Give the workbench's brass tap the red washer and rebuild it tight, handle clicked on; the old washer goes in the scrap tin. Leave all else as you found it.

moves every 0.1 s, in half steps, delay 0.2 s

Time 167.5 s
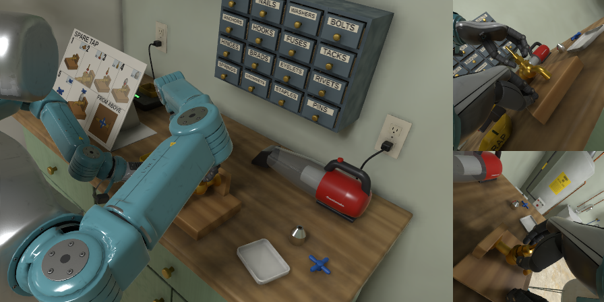C533 R499645447500600500586500448035t516521624i523572625m506572624e501587394 L476666447545587518418548468000t516452621i525450626m506449625e383614479

R500500502500398502500
R500500500500398502500e560480440
R500502500500398502500
R500502500500398500500
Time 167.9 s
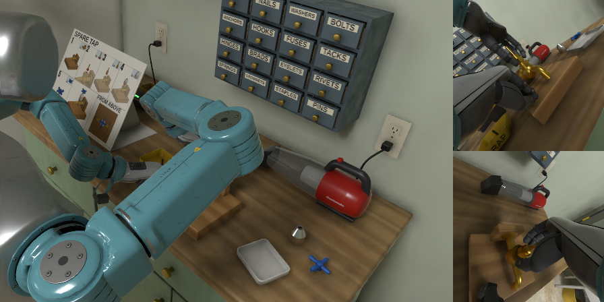C533 R498645448500600500598500522039t515520625i524573625m507573625e513582383 L476666447545587518418549468000t516452621i525450626m506449625e383614479

R502502500500398502500e561508426
R502502500500396502500
R502502500500396502500e548520430
R502502500500400502500
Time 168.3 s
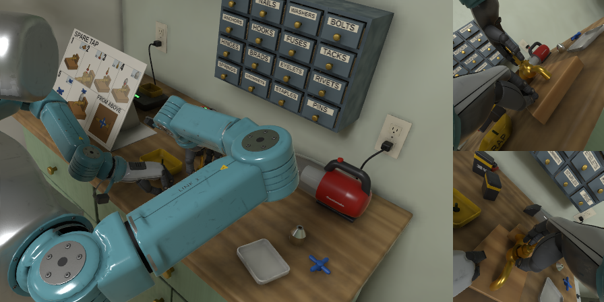C533 R498645448500600500555500583039t515520625i524573625m507574625e526583368 L476666447545587518418548468000t516452621i525450626m506449625e383614479

R502502502500408502500
R502502502500412502500
R504502503500416502500
R501500504502416502500e507554507
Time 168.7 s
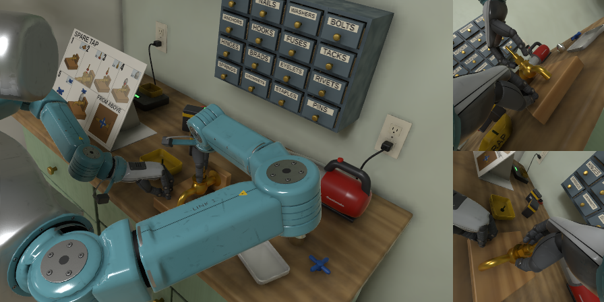C533 R498645447501600499489501599039t515520625i524573625m507574625e532589359 L476666447545587518418548468000t516452621i525450626m506449625e383614479

R501500504500412502500e499576524
R502502502500404500500
R502504500500398500500
R500502502500396500500
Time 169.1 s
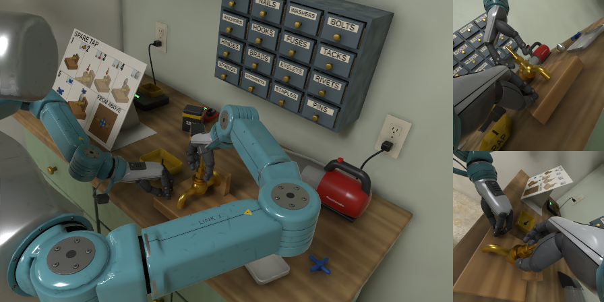C533 R499645448500600500425500566039t515520625i524573625m507574625e532602363 L476666447545587518418548468000t516452621i525450626m506449625e383614479

R500502502500396500500t500502500i500499500m500499500
R500502502500396498500t500506499i499498500m500498499
R500500500500414498500t500503500i500499500m500498500
R500500500498454498500t500504500i500499500
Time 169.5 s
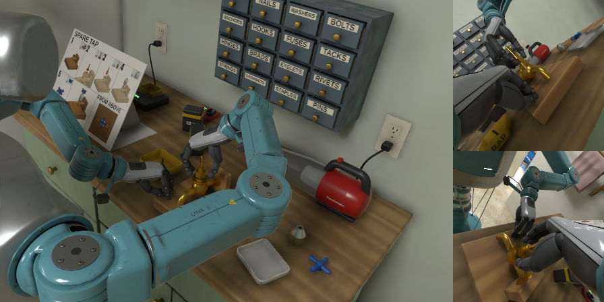C533 R498645448499600501400499497034t515523624i524572625m507572625e520605381 L476666447545587518418548468000t516452621i525450626m506449625e383614479

Rt501509498i500496499m500496499
Rt500501500i500499500m500499500
Rt500505499i500497500m500497500
R500500502t500508498i499496499m499496499
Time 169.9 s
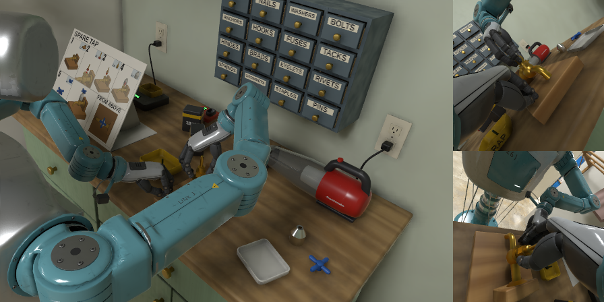C533 R498645447499600500401499485026t516528623i524569625m507570624e515604386 L476666447545587518418548468000t516452621i525450626m506449625e383614479

R500500502500500500500t501516496i499492499m499492498
Ri499493499
Rt501514496i500494499m500495499
R498500502t501514496i500494499m500494499
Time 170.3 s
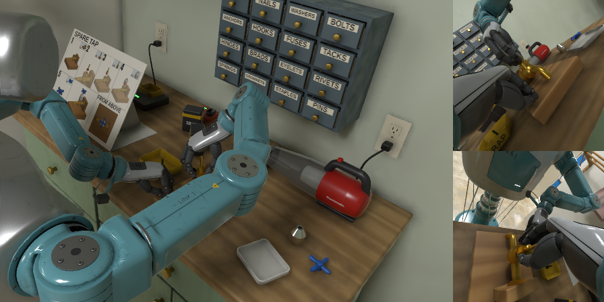C533 R499645447500600500401500485018t516531623i523564624m506565624e515604386 L476666447545587518418548468000t516452621i525450626m506449625e383614479

Rt501515496
Rm500494498
Rt501516495i499495499m500493498
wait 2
R499502504500544500500e540502459
R499504504500588498500
R500504502500608500500e578502401
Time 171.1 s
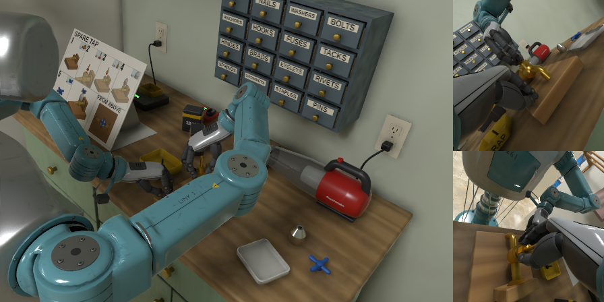C533 R499645448500600500400500496017t517531624i524563625m506564624e518604383 L476666447545587518418548468000t516452621i525450626m506449625e383614479

R500504502500610502500
R500502502500606502500
R502502502502602500500e533470433
R502504502502596500500
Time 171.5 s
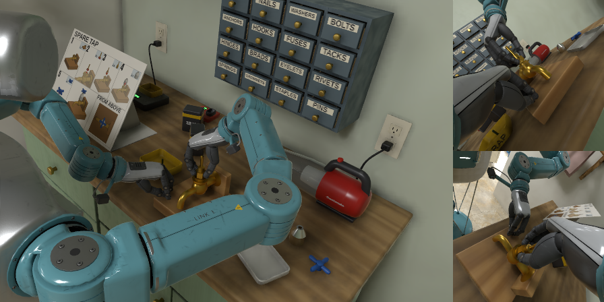C533 R498645447501600499426501568017t517531624i524563625m506564624e531603365 L476666447545587518418549468000t516452621i525450626m506449625e383614479

R502504502502592502500
R502504502500592502500
R502504502500596500500
R502504502500600500500
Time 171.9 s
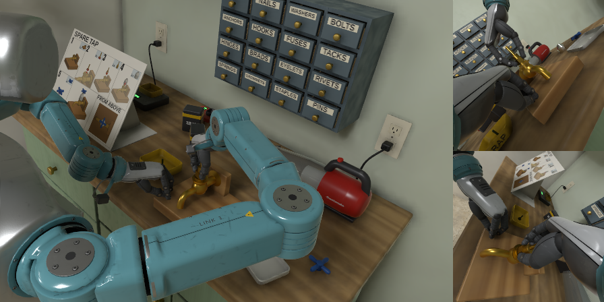C533 R498645447500600500478500597017t517532624i524563625m506564625e533595358 L476666447545587518418549468000t516452621i525450626m506449625e383614479

R504504503500604500500
R504504503498608500500
R504504503498610500500e449484578
R504504503498610500500
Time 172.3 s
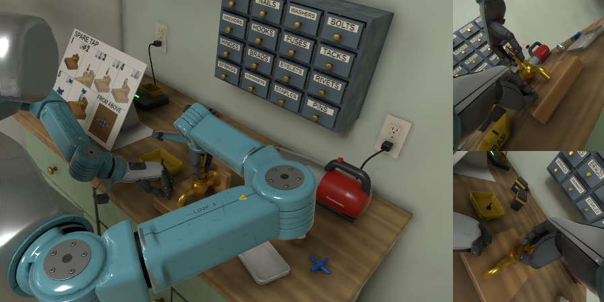C533 R498645448500600500548500587017t517532624i524563625m506564625e528591368 L476666447545587518418549468000t516452621i525450626m506449625e383614479

R504502501498610500500
R504504501498610500500e429496576
R504504499496610499500e420472566
R502504498496598497500t499510497i499497499m500496498e423464553
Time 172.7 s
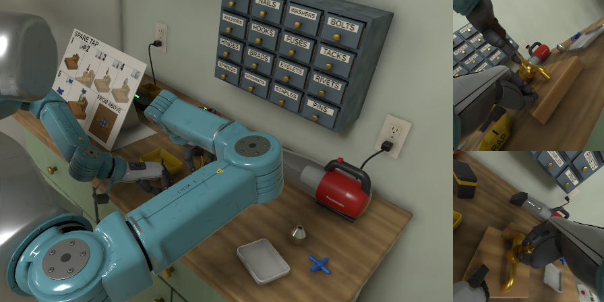C533 R498645448499600501599501517017t517531624i524563625m506564624e515589384 L476666447545587518418549468000t516452621i525450626m506449625e383614479

R502502498498558498500t500503500i500499500m500499500
Rt500499500i500501500m500501500
Rt500499500i500502500m500502500
R500504498498500502500t500499499i500503500m500503500
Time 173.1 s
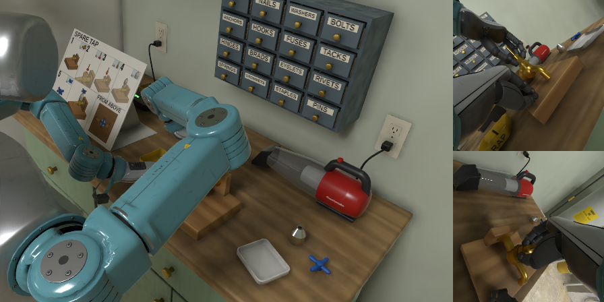C533 R498645448501600501596500472019t517529624i524563625m506564625e505585391 L476666447545587518418549468000t516452621i525450626m506449625e383614479

Rt500499499i500503500m500503500
Rt500498499i500503500m500503500
Rt500498500
R500500502500488500500t499495500i500504500m500503500
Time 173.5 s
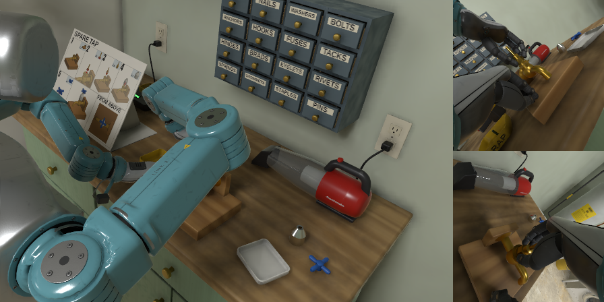C533 R498645448500600500596500472025t517527623i524567625m506568625e505585391 L476666447545587518418548468000t516452621i525450626m506449625e383614479

R502500502500452500500t499494501i500505501m500505501e526478472
R502500502500416502500i500505501
R500500500500402502500
R500502500500400500500t499498500i500502500e561488434
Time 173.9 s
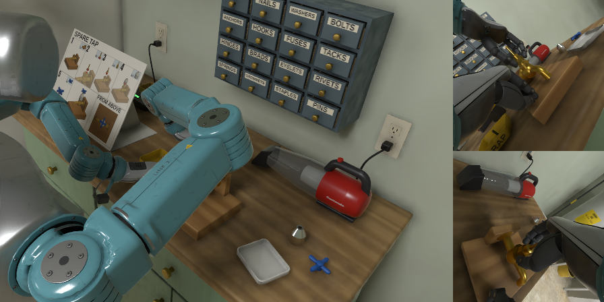C533 R499645448500600500600500504035t516522624i524572626m506572625e510582386 L476666447545587518418548468000t516452621i525450626m506449625e383614479

R500500500500400500500t499499500m500501500
R500500500500400502500
R502500502500400502500e556516427
R502502502500400502500
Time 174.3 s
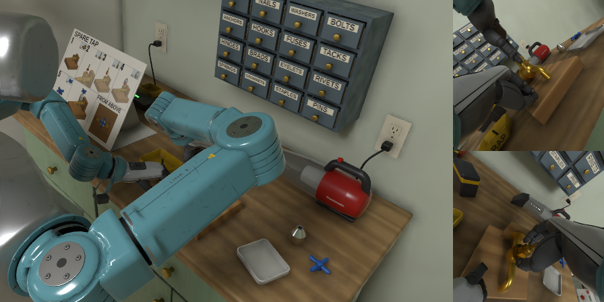C533 R498645448500600499571500571039t515520624i524574626m506574625e523581372 L476666447545587518418548468000t516452621i525450626m506449625e383614479

R502502502500402502500e540524440
R502500500502404502500
R502500500502410502500
R504502503500416502500
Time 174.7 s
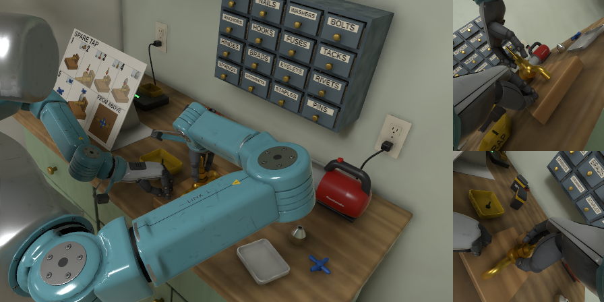C533 R498645447501600499515501599039t515520624i524574626m506574625e531586360 L476666447545587518418548468000t516452621i525450626m506449625e383614479

R503500505500414502500e509562508
R501500504500410502500e502582523
R502504500500406500500t500501500i500499500m500499500
R502504502500402500500t500506499i500496499m500497499
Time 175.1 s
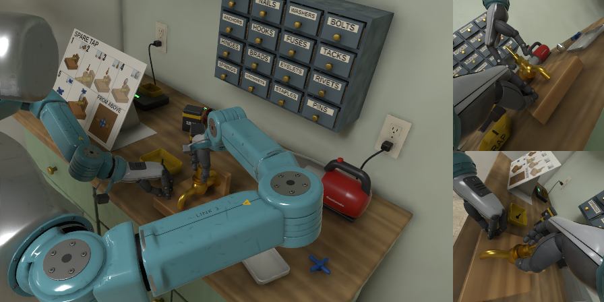C533 R498645448500600499446500584039t515520624i524574626m506574625e533598360 L476666447545587518418548468000t516452621i525450626m506449625e383614479

R500500502502422500500t500502500i500497500m500497500
R498500502500460500500t500503500i500498500m500498500
R500502500500488500500t501509499i499495499m500496499
Rt500501500i500499500m500499500
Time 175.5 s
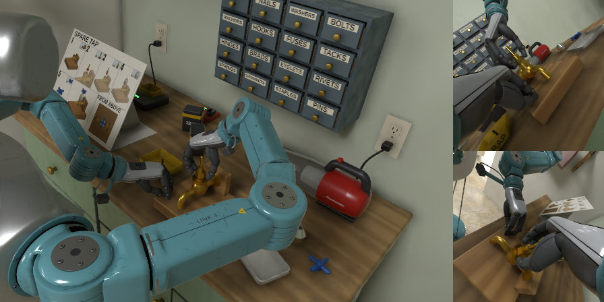C533 R498645448499600500411499545033t515523624i524571625m506571625e528605370 L476666447545587518418548468000t516452621i525450626m506449625e383614479

Rt500505499i500496499m500497499
R502500502t500508498i500495499m500494499
Rt501515496i499491498m500491497
Rm500493498
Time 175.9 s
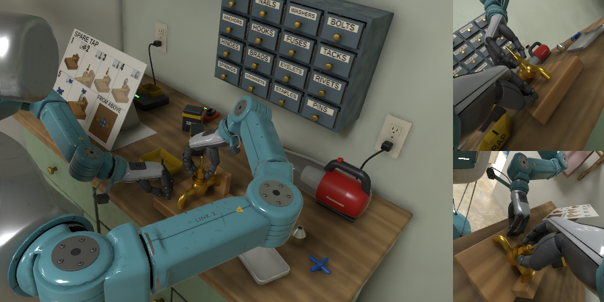C533 R498645448499600500410499544026t516527623i524568625m506569625e528605370 L476666447545587518418548468000t516452621i525450626m506449625e383614479

Rt501513497i499493499m500494499
Rm500494499
Rt501514496
Rt501515496i499492498m499493498
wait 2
R502502502498544498500
R502504502498588498500e532470441
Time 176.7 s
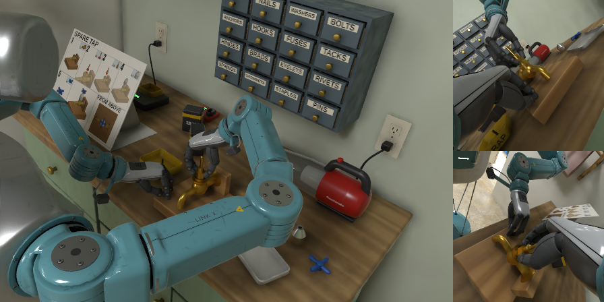C533 R498645448499600500410499544019t516530624i523564625m506564625e528605370 L476666447545587518418548468000t516452621i525450626m506449625e383614479

R502504502500598500500e528452438
R502504502502592502500
R502504502500588500500
R500504502500586500500e493446493
